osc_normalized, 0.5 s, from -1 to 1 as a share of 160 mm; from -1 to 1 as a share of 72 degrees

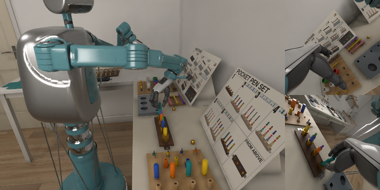R 471 -113 84, -8 -3 -100, -88 -46 8, 23, tips 15 28 124, 24 66 125, 7 66 125. L 409 238 225, 0 0 -100, -100 0 0, 96, tips 15 12 123, 21 -106 124, 4 -106 125. Base. Camera 388 -909 492, 0 92 -40, 100 -3 -7

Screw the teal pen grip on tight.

[-0.010, 0.005, -0.025, 0.001, 0.007, 0.793, 0.51, 0.000, 0.000, 0.000, 0.000, 0.000, 0.000, 0.000, 0.000, 0.000, 0.000, 0.000, 0.000, 0.000, 0.000, 0.000, -1.00, 0.000, 0.000, 0.000, 0.000, 0.000, 0.000, 0.000, 0.000, 0.000, 0.000, 0.000, 0.000]
